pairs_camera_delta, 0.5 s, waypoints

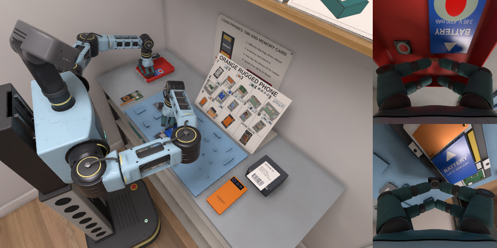R -97 -10 1082, -23 61 76, 1 79 -62, 11, tips 19 -13 109, 19 14 109, -19 6 108, -19 -6 108. L -246 -303 1391, -12 68 73, 59 63 -50, 10, tips 19 13 109, 19 -13 109, -19 -13 109, -19 12 109. Base. Camera 900, 1 -63 -78

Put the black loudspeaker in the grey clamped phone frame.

R: position x=-30 y=+61 z=-33 rotation rx=-0.5 ry=-21.6 rz=-26.3 grip=-11 thumb thumb_x=+0 thumb_y=+3 thumb_z=-2 index index_x=+0 index_y=-5 index_z=-3 middle middle_x=+0 middle_y=-4 middle_z=-2 ring ring_x=+0 ring_y=+4 ring_z=-2 | L: position x=+0 y=+0 z=+0 grip=-1 thumb thumb_x=+0 thumb_y=+0 thumb_z=+0 index index_x=+0 index_y=+0 index_z=+0 middle middle_x=+0 middle_y=+1 middle_z=+0 ring ring_x=+0 ring_y=+0 ring_z=+0 | base forward=+0 left=+0 turn_left=+0.0
